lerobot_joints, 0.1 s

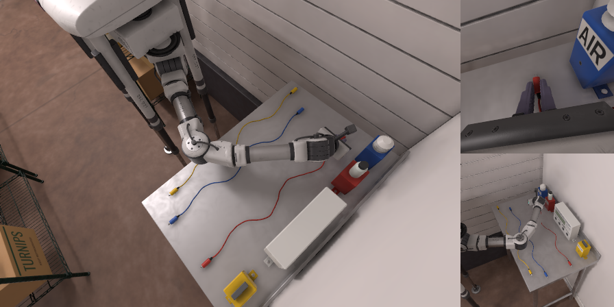R joints 30 85 -85 77 -62 56 -47, 857 259 28, 8 76 -65, 100 -10 0, 13. Torso joints 581. Base. Camera 920 -255 803, -37 23 -90, 69 72 -10
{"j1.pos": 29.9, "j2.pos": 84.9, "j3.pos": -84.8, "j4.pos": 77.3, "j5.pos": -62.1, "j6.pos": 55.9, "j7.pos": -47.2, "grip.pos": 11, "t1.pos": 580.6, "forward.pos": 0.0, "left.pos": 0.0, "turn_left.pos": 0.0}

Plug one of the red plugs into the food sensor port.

{"j1.pos": 32.4, "j2.pos": 88.1, "j3.pos": -86.6, "j4.pos": 82.8, "j5.pos": -65.5, "j6.pos": 50.2, "j7.pos": -37.1, "grip.pos": 0, "t1.pos": 580.6, "forward.pos": 0.0, "left.pos": 0.0, "turn_left.pos": 0.0}
